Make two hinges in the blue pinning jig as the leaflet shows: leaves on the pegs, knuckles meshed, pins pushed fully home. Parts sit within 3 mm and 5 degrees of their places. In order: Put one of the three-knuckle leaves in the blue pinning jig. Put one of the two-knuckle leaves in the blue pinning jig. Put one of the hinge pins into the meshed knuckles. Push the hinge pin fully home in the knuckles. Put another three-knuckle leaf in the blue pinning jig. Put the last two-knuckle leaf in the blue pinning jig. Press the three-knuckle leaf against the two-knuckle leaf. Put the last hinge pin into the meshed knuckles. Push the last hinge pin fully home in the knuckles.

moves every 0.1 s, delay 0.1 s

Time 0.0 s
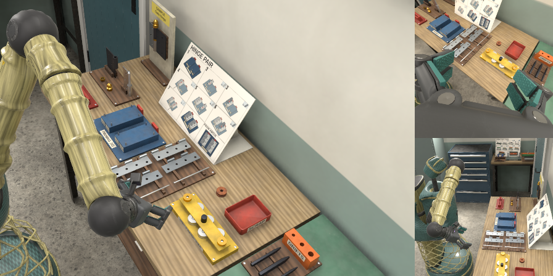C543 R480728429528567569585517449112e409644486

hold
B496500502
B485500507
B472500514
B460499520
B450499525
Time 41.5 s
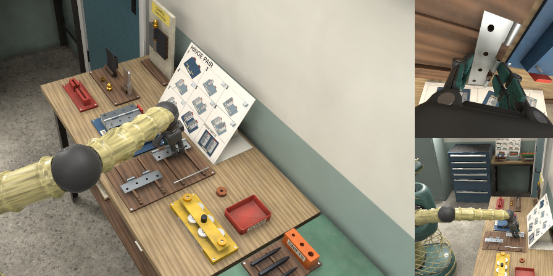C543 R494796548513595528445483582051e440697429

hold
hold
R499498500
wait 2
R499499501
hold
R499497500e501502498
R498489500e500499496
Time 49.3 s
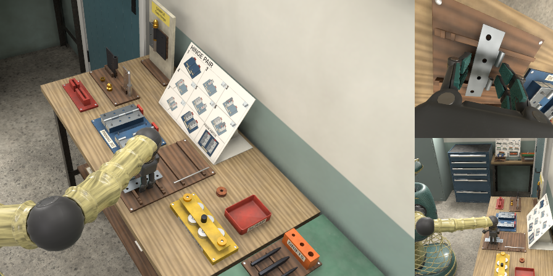C543 R468797506487598515445480581055e436699391

hold
hold
hold
R499490501
R499480502500498499500
R497473509500487497500e498494503
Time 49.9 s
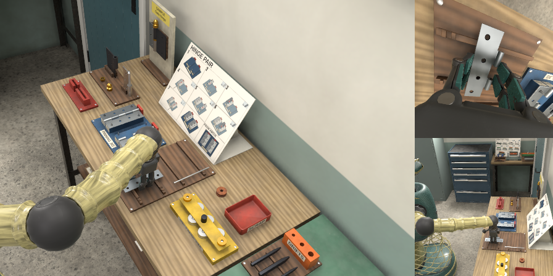C543 R468794507487598516444480581051e436699391

R495472516500475494500e500495512
R495480523499466492500e503495521
R494489527499461492500e505496528
R493496529499458492500e506498531
R493499528498457493500e506500531
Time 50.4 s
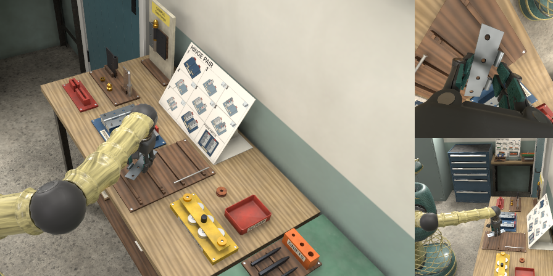C543 R465784517492599509408489537051e436696399

R494499528498457494500e506501532
R494499529497458494500e505501532
R494500528497458494500
R493499528497457496500
R493499528496457497500e503503533
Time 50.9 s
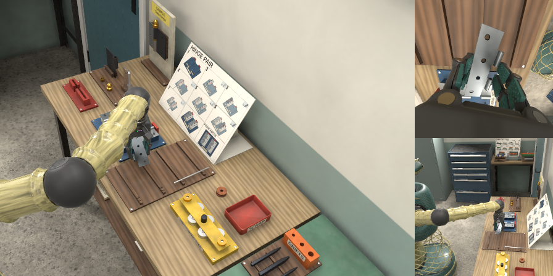C543 R462784532498600500409498458051e439696416

R494499529495457497500e502504533
R493500528494457498500e501504534
R493499528494457499500e500504534
R493499528494457500500e499504533
R494500528493457500500e498505534
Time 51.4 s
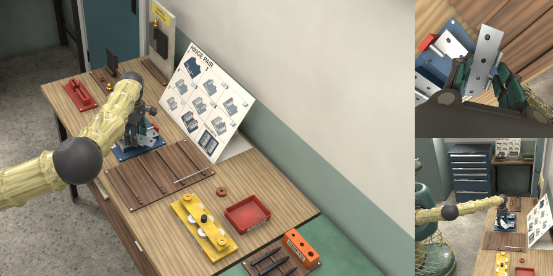C543 R458784548504599491468493405051e439698435

R494500528493458501500e498506534
R494500527492459502500e497507533
R494500524493464502500e497507529
R495502520494470502500
R497503513496479501500
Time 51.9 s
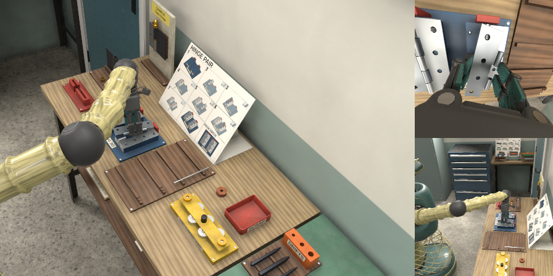C543 R455785562510598483540480411051e438701453

R498504508498488501500
R499502503499495501500
R499501501500498500500
R499501500
hold
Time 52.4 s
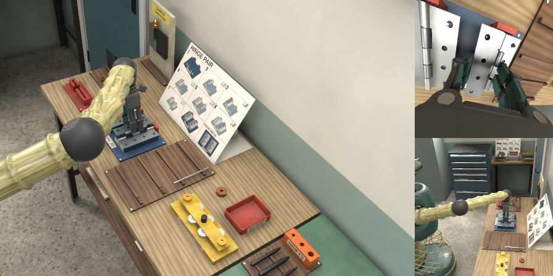C543 R455787565512597481555478420051e437703459

hold
R500502500
R500504500
R500505500
R500505500
hold
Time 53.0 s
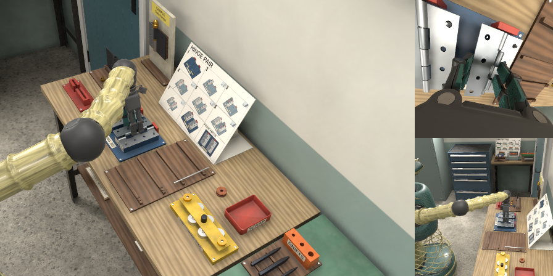C543 R455788565512598481555478420051e437703459

hold
hold
R499502500
R499504500
R500505500
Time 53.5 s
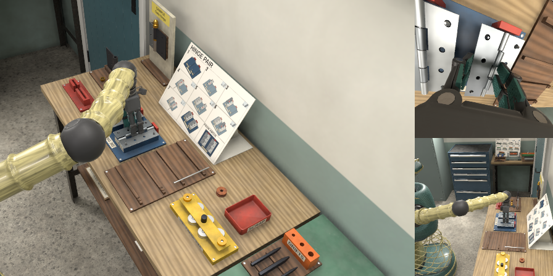C543 R455790565512598481555478420051e437704459

R499504500
R499502500
R499501500500500500510
hold
R500501500
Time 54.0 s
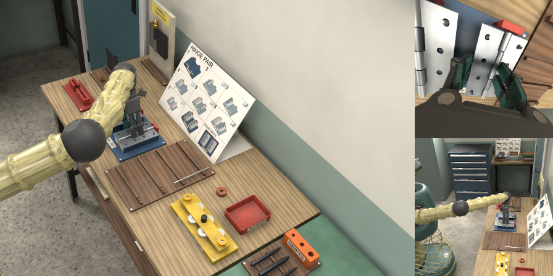C543 R455792565512597481555478420061e437704459

hold
hold
hold
R499491501e500499499
R501482499e499496496
R509477490502500499500e501492484
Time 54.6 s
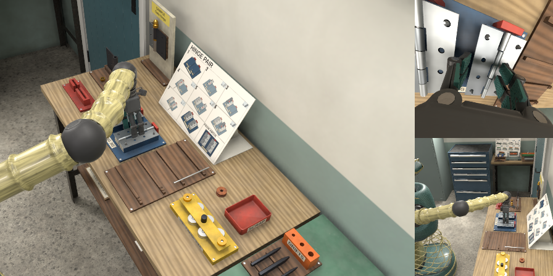C543 R455790565512598481555478420061e438704459

R518478481504499498494e504493471
R527486471505499497500e508498461
R533497465506500497500e510503454
R535502463507500497500e510507451
R535503462507499497491e509509451
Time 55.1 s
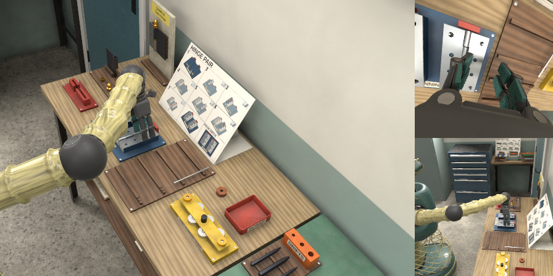C543 R468783551516598490555483418055e441702442

R535503462507499496500e507510451
R535502463507499496500e506512452
R534502463507499497500e504514453
R535503463507499497500e503516455
R535503463507500496500e502519456
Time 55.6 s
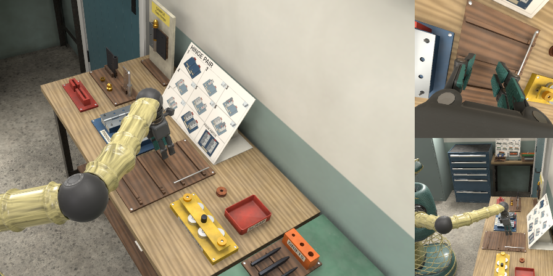C543 R487785531522598504556491418046e445709416

R534502463507500496500
R531503467506499497500
R526504472505499497500
R519505482503500498500
R511505490502500499500
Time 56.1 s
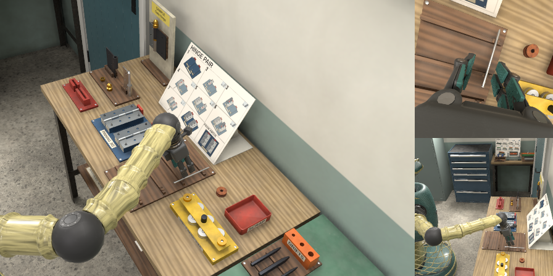C543 R505787514527595516557498418046e445718395

R504503497
hold
hold
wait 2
R500499501
hold
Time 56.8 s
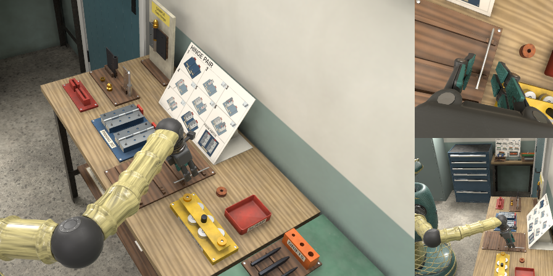C543 R507788513527595517557499418046e445719392

R499499501
hold
hold
R501504501500500500488
R503509502500500500478e503507503
R504514503
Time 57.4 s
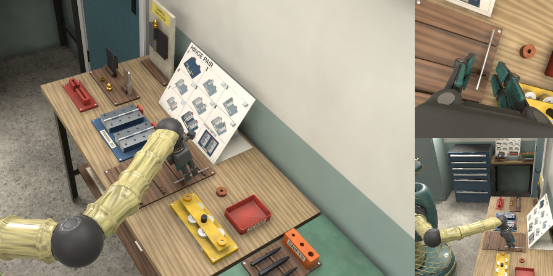C543 R507789513527595517557499418043e445719393

R504515503
R503512503500500499500
R502509502
hold
hold
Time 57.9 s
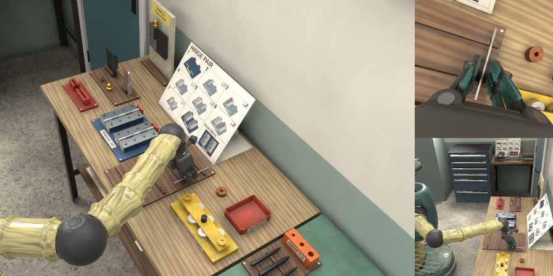C543 R509796515527595517557498418024e446722395

R499499500500500500476
hold
hold
hold
hold
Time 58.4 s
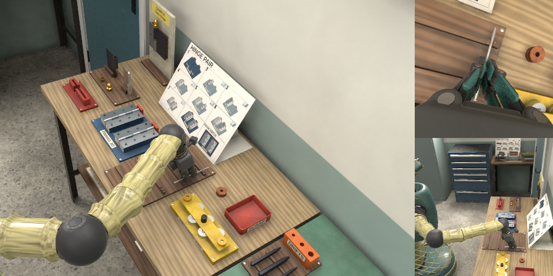C543 R509796515527595517557498418005e446722395

hold
R499491501
R495483502
R481482504
R466487506
R457492509e497496494
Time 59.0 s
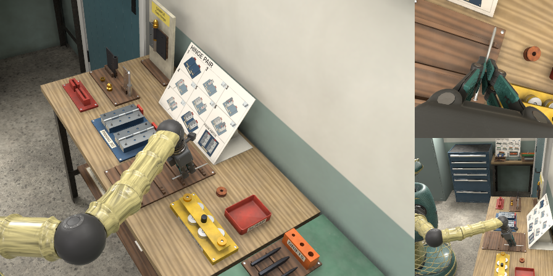C543 R506791515527595517557498418005e446720395

R452496511e498497496
R450499511e498495498
R449499511e498493500
R449499510e498492502
R450498510e498491505
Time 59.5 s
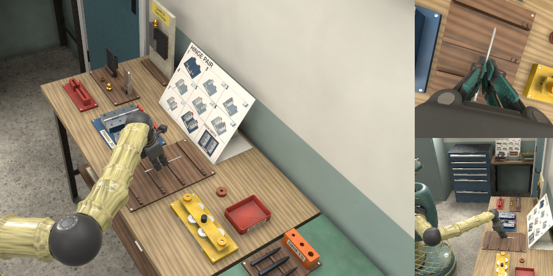C543 R480789520528594517556498417005e444717393

R450499511e499492507
R449499511
R449499511500500501500
R450498511
R450498511e499488516
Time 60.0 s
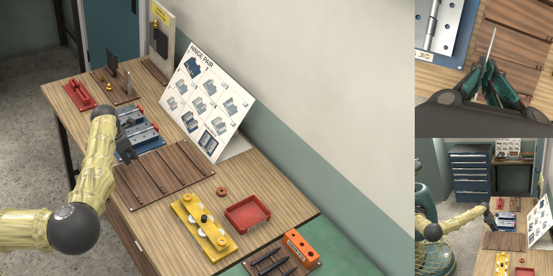C543 R453788525528594517556498417005e443711397

R450499511e499489518
R450500511e498487521
R453500512e497485524
R463502516e498487527
R476505518e499491527
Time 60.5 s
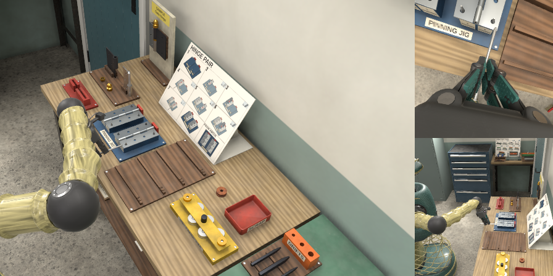C543 R426788530528594517556498417005e442703408

R492506515
R504505510
R507503505
hold
R501499501
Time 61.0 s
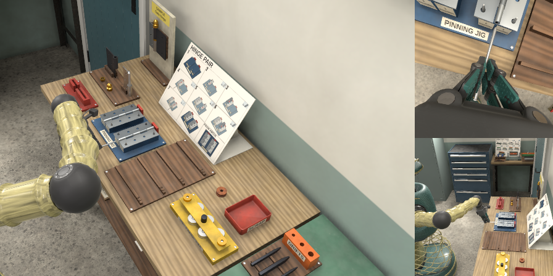C543 R422791536527595516556498417005e441701417

hold
hold
R500500500
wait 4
R500500499
hold
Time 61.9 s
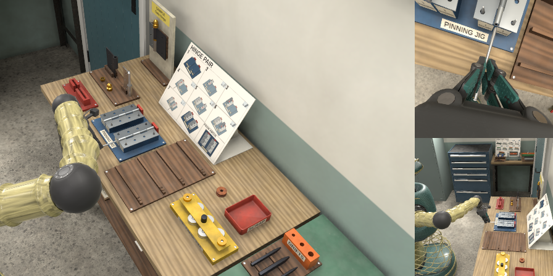C543 R423790536528595517556498417005e441701417

R500500500
hold
hold
R501500501
R503500502500500501500
R504500504
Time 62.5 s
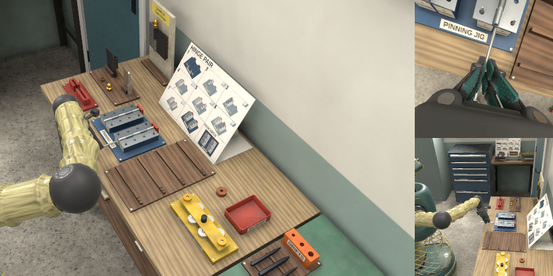C543 R423791536527595517556498417005e441701417

R505499504
R504499503
hold
hold
R500500500
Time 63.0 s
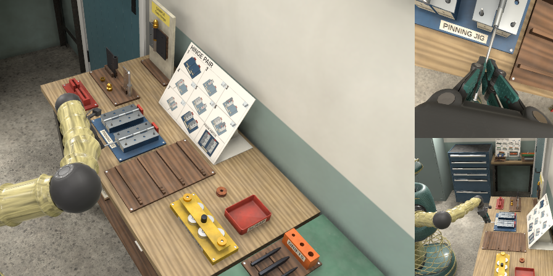C543 R424791537526595516556498417005e441701417

R497500498
R496500498
R496499499
hold
R499500500
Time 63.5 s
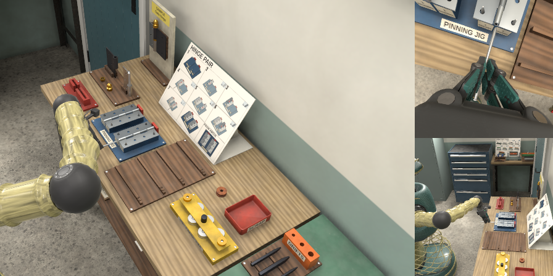C543 R423791536527595517556498417005e441701417

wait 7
R500499500500500499500
R500499500501500498500
R500499501e502503499
R502499502
R505500503
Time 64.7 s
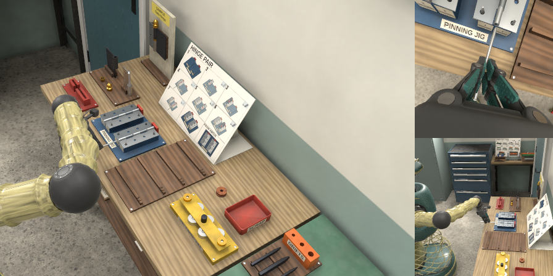C543 R423790536528594517556498417005e441701416

R505500504
hold
hold
R500499500
hold
R501500501
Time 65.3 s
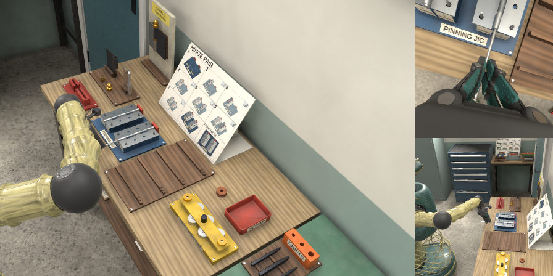C543 R424791538528594517556498417005e442702417

R504500503
R508499505
R513499508
R516499511
R516500511e502504507
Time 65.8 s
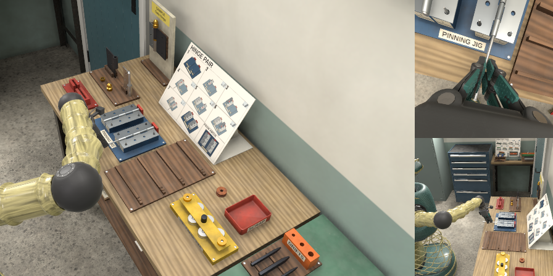C543 R428790540528594517556498417005e442702418

R515500510
R511500507
R507500505500500500514
hold
hold
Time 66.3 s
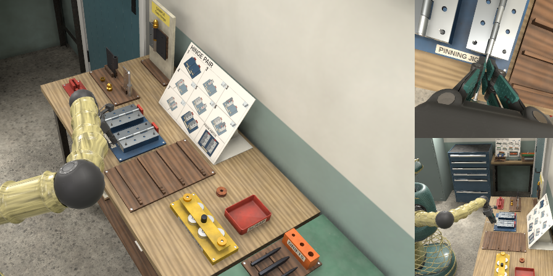C543 R435791545528594517556498417006e442703421

R500499500
R499499499
R492500496
R484502491
R475502485e500501491
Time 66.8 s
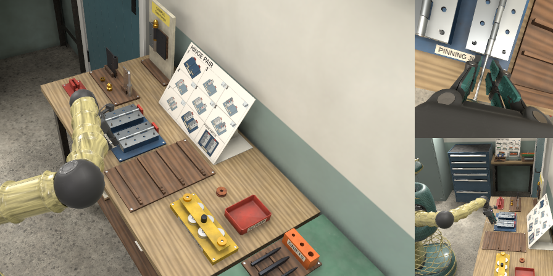C543 R434791544528594517556498417020e442702421

R468503480
R466504478
R468504480500500499500
R475503485e499499494
R484502491
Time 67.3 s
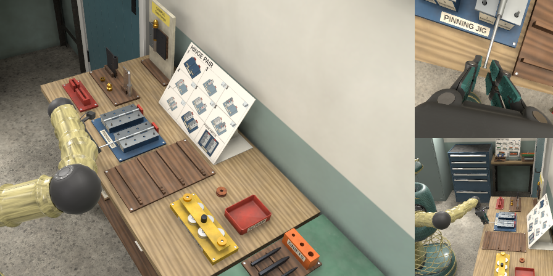C543 R419792534529594518556498417020e441701416

R493501495
hold
hold
R500500501500500501480
hold
